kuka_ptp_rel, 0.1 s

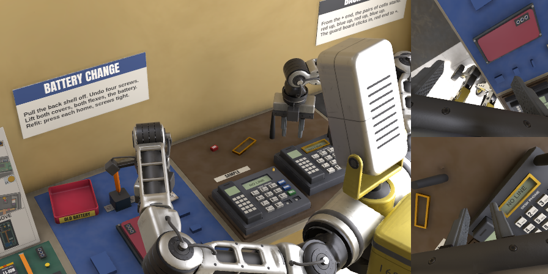R joints 114 60 -106 109 -82 92 -73, 423 -289 73, 4 -8 -100, -87 -50 0, 34. L joints 132 56 -110 100 -65 101 -111, 410 280 187, 0 0 -100, 45 -89 0, 110. Torso joints 221. Base. Camera -405 1052 1235, 52 -61 -60, -77 -64 -1

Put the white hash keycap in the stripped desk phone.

R: PTP_REL {A1 -0.63, A2 0.08, A3 -0.34, A4 -4.70, A5 -1.10, A6 -0.80, A7 -9.80}
L: PTP_REL {A1 0.03, A2 -0.07, A3 0.02, A4 -0.11, A5 0.05, A6 0.07, A7 -0.03}
